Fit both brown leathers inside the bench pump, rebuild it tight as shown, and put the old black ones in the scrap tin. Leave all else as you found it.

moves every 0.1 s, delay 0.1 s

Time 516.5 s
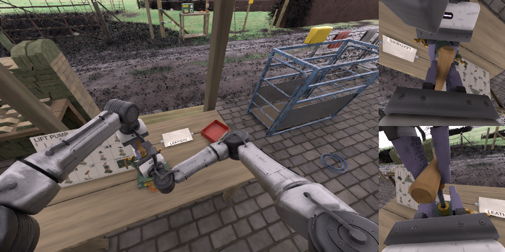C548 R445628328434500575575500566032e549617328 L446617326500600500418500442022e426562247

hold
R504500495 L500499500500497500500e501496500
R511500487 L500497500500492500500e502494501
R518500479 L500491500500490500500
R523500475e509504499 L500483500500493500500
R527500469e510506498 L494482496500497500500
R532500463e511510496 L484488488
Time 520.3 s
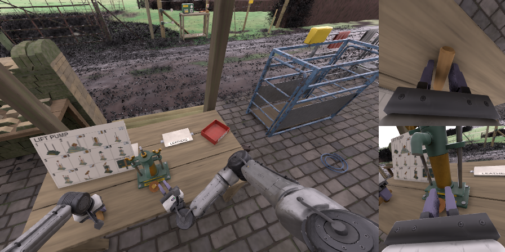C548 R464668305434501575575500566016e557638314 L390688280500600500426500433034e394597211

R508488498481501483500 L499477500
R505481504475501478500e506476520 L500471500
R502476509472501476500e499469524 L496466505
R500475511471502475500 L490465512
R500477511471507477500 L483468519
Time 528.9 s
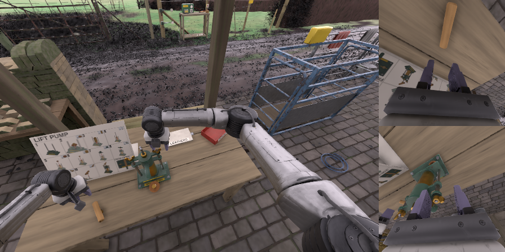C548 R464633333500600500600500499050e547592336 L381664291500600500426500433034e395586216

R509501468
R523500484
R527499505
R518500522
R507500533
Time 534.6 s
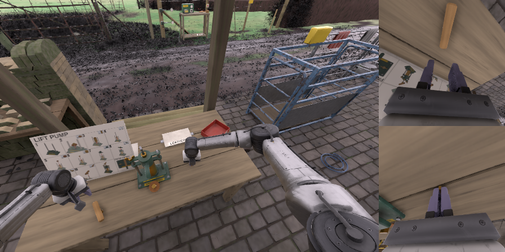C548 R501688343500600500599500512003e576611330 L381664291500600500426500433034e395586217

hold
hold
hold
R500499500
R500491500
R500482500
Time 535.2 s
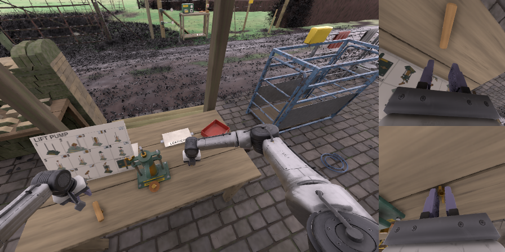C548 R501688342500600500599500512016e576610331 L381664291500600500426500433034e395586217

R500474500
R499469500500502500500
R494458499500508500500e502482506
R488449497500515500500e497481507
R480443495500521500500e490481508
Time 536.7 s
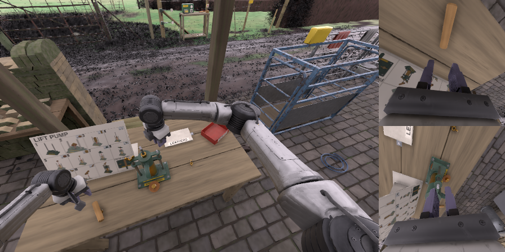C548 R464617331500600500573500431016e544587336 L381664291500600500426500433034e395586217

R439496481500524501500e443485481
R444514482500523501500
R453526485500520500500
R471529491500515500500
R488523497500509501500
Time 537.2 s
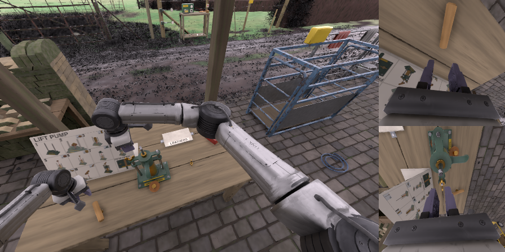C548 R435617322500600500539499408016e516581327 L381664291500600500426500433034e395586217

R499513501501504501500
hold
R500501500500500500500
hold
hold
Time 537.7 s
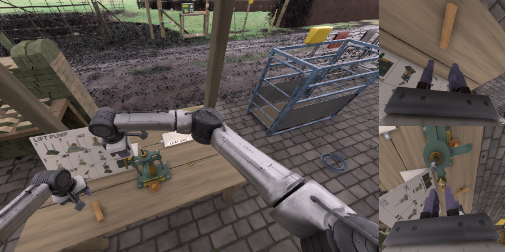C548 R432623321500600500531500405016e513585325 L381664291500600500426500433034e395586217

R501513500
R501524500
R502526500
R501518500500496500500
R500510500500477500500
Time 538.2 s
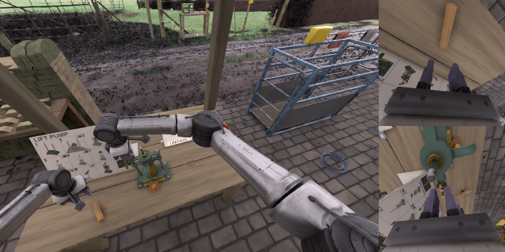C548 R432630321500600500531500405016e514589325 L381664291500600500426500433034e394586217

R500503500500456500500e501495501
R500500500500445500500
R500499500500442500500
R500500499500442500500
R500500499500446500500
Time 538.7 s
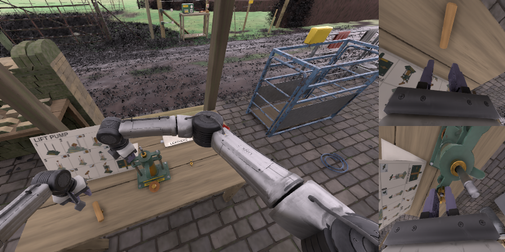C548 R432633321500600500587500450017e514588325 L381664291500600500426500433034e395586217

R500500500500465500500
R500500500499486500500
hold
R500500500500500500500
R500500500500500500534
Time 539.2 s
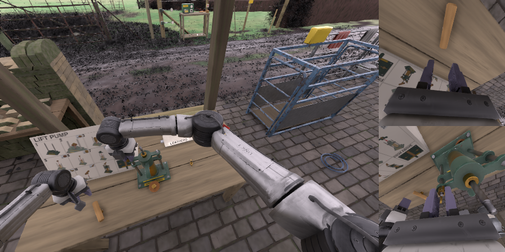C548 R432633321500600500600500500016e514588325 L381664291500600500426500433034e395586217

hold
hold
hold
hold
hold
hold
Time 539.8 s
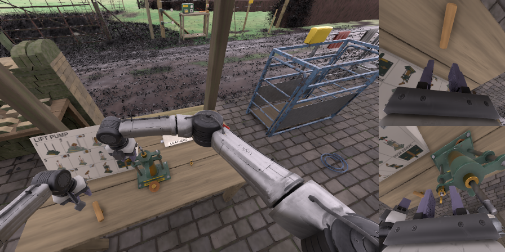C548 R432633321500600500600500500038e514588325 L381664291500600500426500433034e395586217

hold
R499500502
R493502514
R485503525
R474502521
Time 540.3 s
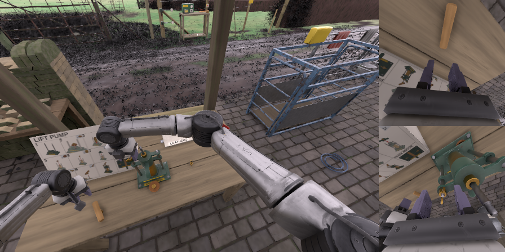C548 R430634325500600499600500500050e511588323 L381664291500600500426500433034e394586217

R469500506
R476500485e478494483
R488499471501500501500
R497499465
R503500464
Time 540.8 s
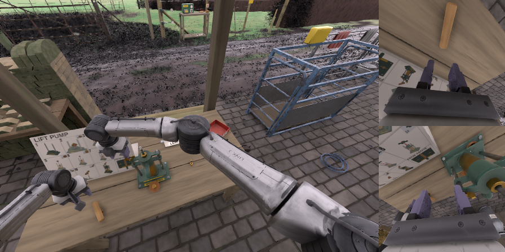C548 R420634322500600500600500500050e502586316 L381664291500600500426500433034e395586217

R516500476
R528500495
R524500515
R512500528
R502500535
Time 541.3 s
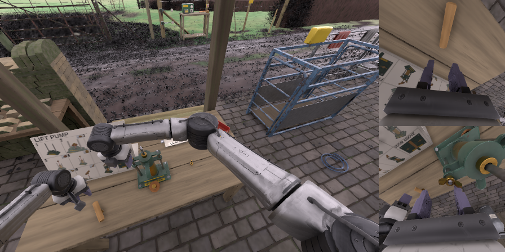C548 R428634316499600500600501500050e510588322 L381664291500600500426500433034e395586217

R496499536
R484499523
R473500505
R477500485
R487499471
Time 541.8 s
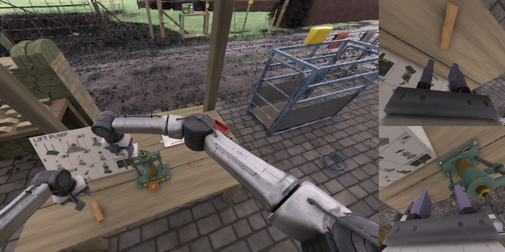C548 R424634329500600500600500500051e504587318 L381664291500600500426500433034e394586217

R497499464e500500500
R503500463e503499503
R516501477
R527500495
R523500515
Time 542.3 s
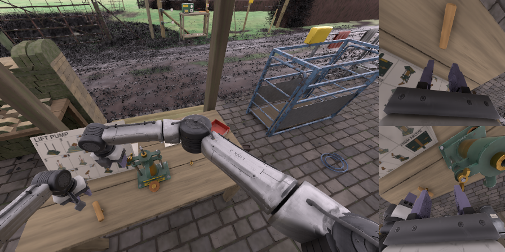C548 R423634314500600500600500500050e505587319 L381664291500600500426500433034e395586217

R512500528
R503500535
R497499536
R483499523
R472500505
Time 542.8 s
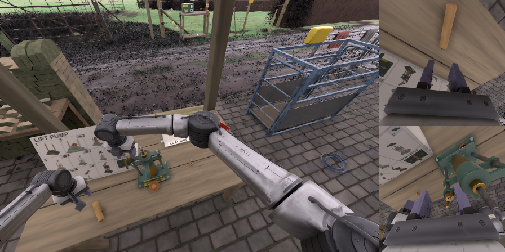C548 R428634327500600500600500500051e510587323 L381664291500600500426500433034e395586217

R476500484
R488499471
R498499465
R503500464
R516501477e515501512
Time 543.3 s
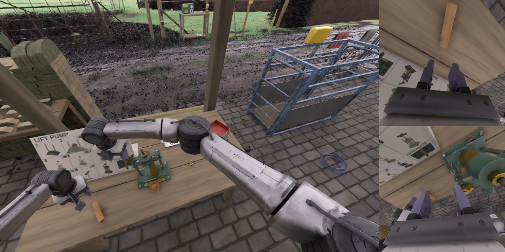C548 R421633318500600500600500500050e503587317 L381664291500600500426500433034e395586217

R527500495
R524500515
R512500528
R503500535
R497499536
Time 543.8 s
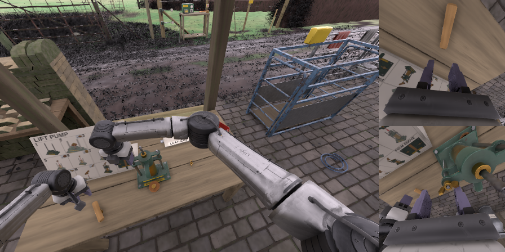C548 R429633319500600500600500500051e510587323 L381664291500600500426500433034e394586217

R484499524
R473500506
R476500485
R487499471
R497499464
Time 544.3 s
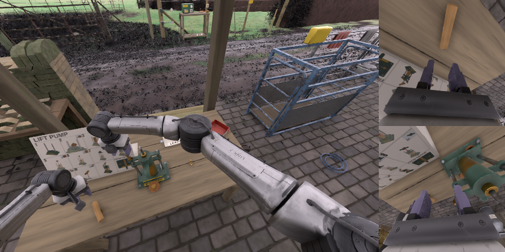C548 R421633327500600500600500500051e502586317 L381664291500600500426500433034e395586217

R504500464
R517501477e514502512
R527500495e525500519
R523500515
R513500526
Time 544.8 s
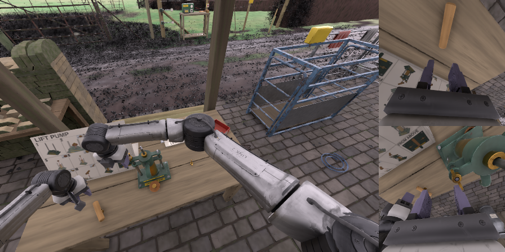C548 R426633314499600500600501500050e508587321 L381664291500600500426500433034e395586217

R510499521
R512497511
R510498502
hold
hold
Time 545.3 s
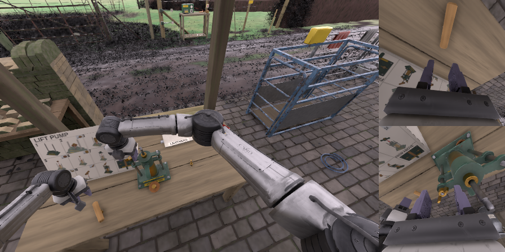C548 R432632321500600500600500500050e514587325 L381664291500600500426500433034e395586217

hold
hold
R500500500
R500500500500500500460
R500500500500500500460
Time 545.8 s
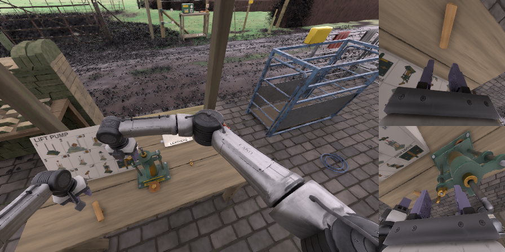C548 R432633321500600500600500500050e514587325 L381664291500600500426500433034e395586217

R500500500500500500460
R500500500
R500500500500500500460
R500500500500500500465
hold
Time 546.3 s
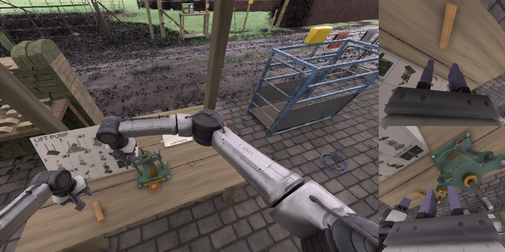C548 R432633321500600500600500500017e514587325 L381664291500600500426500433034e395586217

hold
hold
R500500500
R500499500500497500500
R500496500500492500500
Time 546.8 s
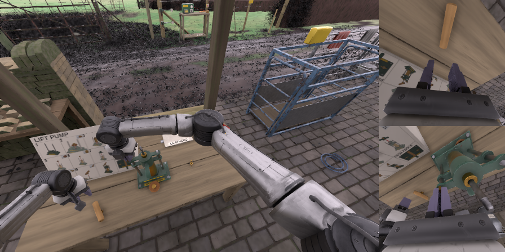C548 R432633321500600500600500500003e514587325 L381664291500600500426500433034e395586217

R500491500500490500500
R500485500500493500500
R503480507500496500500
R508478520
R514491535
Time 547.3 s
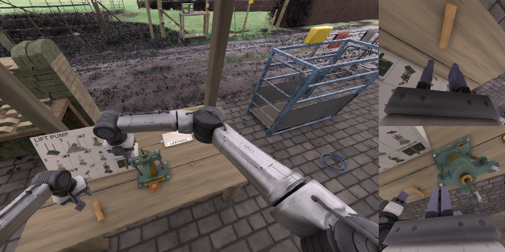C548 R433626323500600500599500512003e514584326 L381664291500600500426500433034e395586217

R519511546
R524530551e521509510
R526538550
R530540546
R535541541
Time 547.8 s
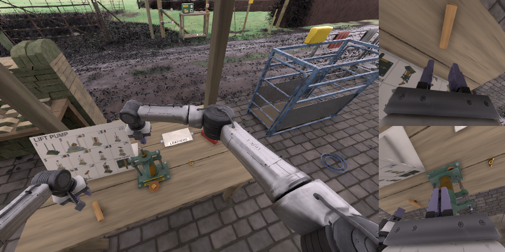C548 R444636347500600500599500512003e523586330 L381664291500600500426500433034e394586217

R541542534
R547542526
R551541519
R553541513e545514507
R552542509
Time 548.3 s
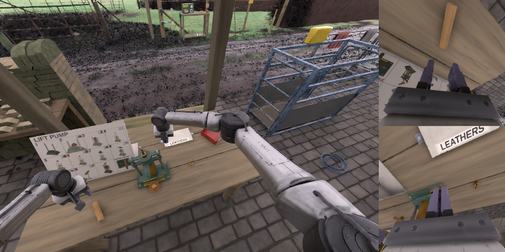C548 R468657362500600500599500512003e541596334 L381664291500600500426500433034e395586217

R549546507
R540548505
R527546503
R514538502
R504527501
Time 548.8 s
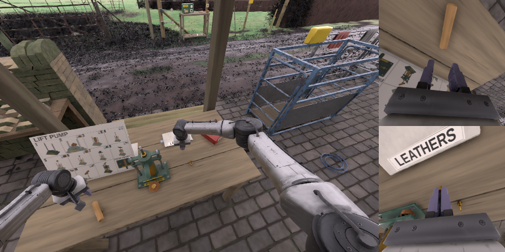C548 R488681364500600500599500512003e558605334 L381664291500600500426500433034e394586217

R500517501
R500510500
R500506500
hold
hold
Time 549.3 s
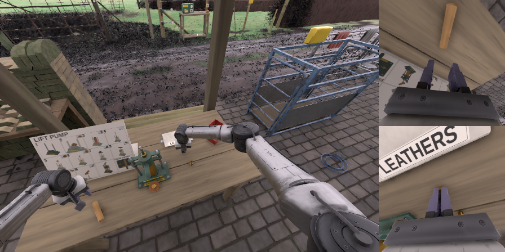C548 R489688365500600500599500512003e556610332 L381664291500600500426500433034e395586217

hold
hold
R500500500500500500537
hold
hold
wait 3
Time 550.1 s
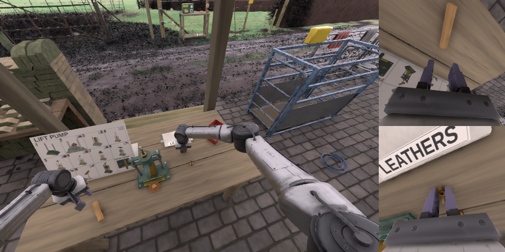C548 R489688365500600500599500512025e556610332 L381664291500600500426500433034e395586217

hold
hold
R500498500
R500491500
R500482500
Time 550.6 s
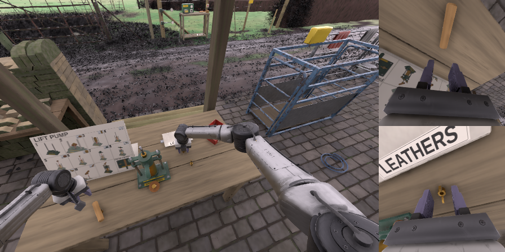C548 R489688365500600500599500512040e557610332 L381664291500600500426500433034e395586217

R500474501
R500469499501500500500e511482506
R500461493507497501500e517477508
R500456484514494502500
R501456470518492503500
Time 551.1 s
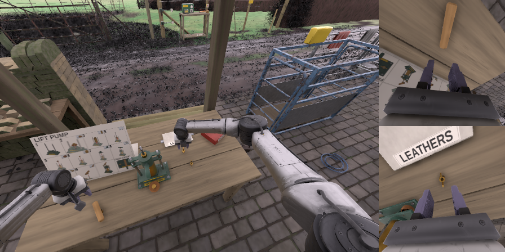C548 R489671363499600507599500515040e562603335 L381664291500600500426500433034e395586217

R501460457520491504500
R499465449520490505500
R496469447520490506500
R490470448520490506500
R482468449520490507500
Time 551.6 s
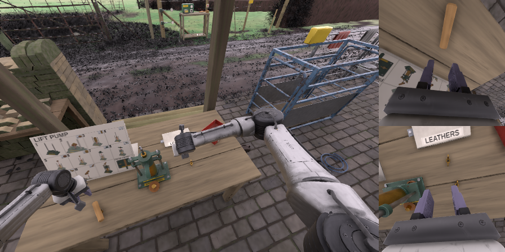C548 R488652339486590541595500531040e573595336 L381664291500600500426500433034e395586217

R470467454519490508500
R461466460519490508500
R453467469519490509500
R447469477519490510500
R445476490517491510500e452495494
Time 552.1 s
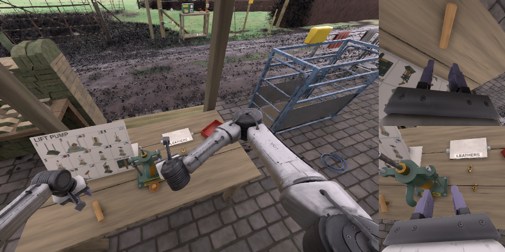C548 R467633318462565566587500549040e549595336 L381664291500600500426500433034e395586217

R448482501516492510500e463492495
R463491509511494507500
R480498511507496504500
R493502508503498502500
hold
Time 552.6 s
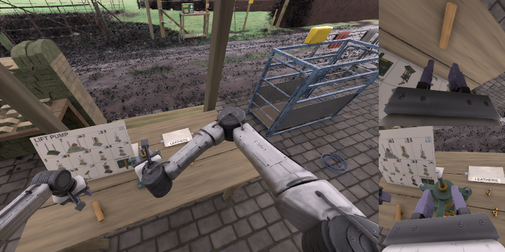C548 R450628320450547573582499557040e539593334 L381664291500600500426500433034e395586217

R500501501
hold
hold
hold
R493505511
R486509521
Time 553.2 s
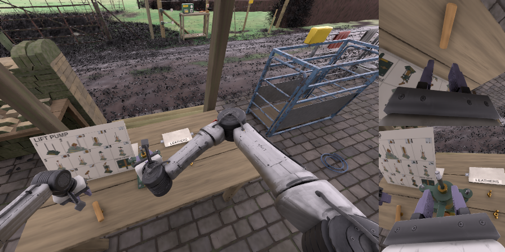C548 R450629321449547572582500557040e539594334 L381664291500600500426500433034e395586217

R485509522
R489507516
R495504508
hold
R500500501
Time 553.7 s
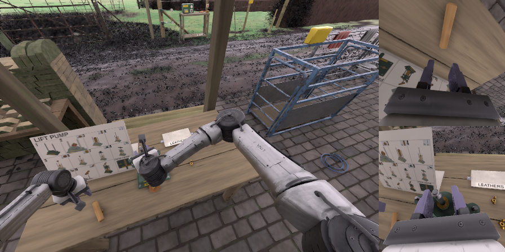C548 R444633329450547572582500557040e538594334 L381664291500600500426500433034e395586217

hold
R500500500500500500460
hold
hold
hold
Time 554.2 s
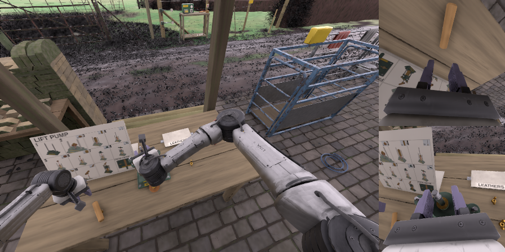C548 R444633329449547572582500557039e538594334 L381664291500600500426500433034e395586217

hold
hold
R500498500
R500490500
R500479500
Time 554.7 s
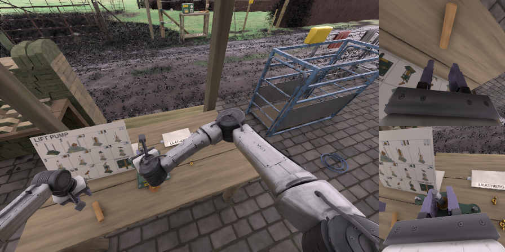C548 R444633329449547572582500558023e538594334 L381664291500600500426500433034e395586217

R500467501
R500459501
R500455500
R502457499
R514466497
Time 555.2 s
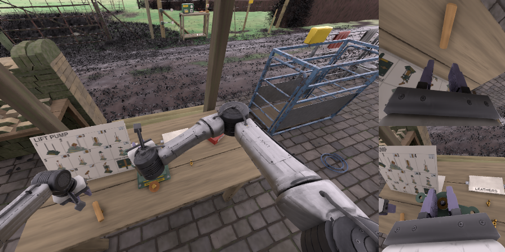C548 R444616329449547572582500557022e539586335 L381664291500600500426500433034e395586217

R528480494
R539506491
R543530490
R542545490e532522502
R538548490e529523500
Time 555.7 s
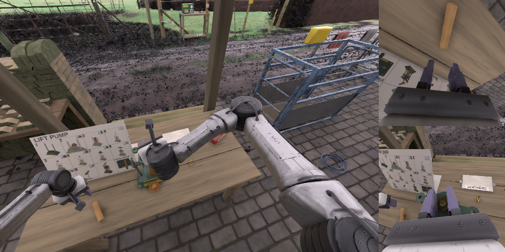C548 R459612326449547572582500557022e550584338 L381664291500600500426500433034e395586217

R535551491e526527497
R533552492e525528495
R531554492e522527494
R530554492
R528555493
